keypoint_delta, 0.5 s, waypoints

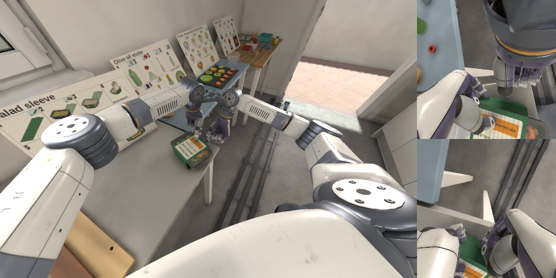R -5 491 409, -65 51 -57, 38 86 34, 0, tips 21 44 80, 17 47 124, 6 43 74, -10 40 66, -22 39 59. L -45 470 417, -3 84 -54, -5 -54 -84, 22, tips 11 -19 124, 15 -69 125, 7 -44 70, -10 -41 62, -21 -40 56. Base. Camera 1303, 0 76 65, 100 0 0

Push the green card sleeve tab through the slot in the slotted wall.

R494492495503506501504506502t500500500i499501501m500500500r500500500l500500500 L501505499501509514500492489t505490499i500505499m500500500r500500500l500500499 B500500500
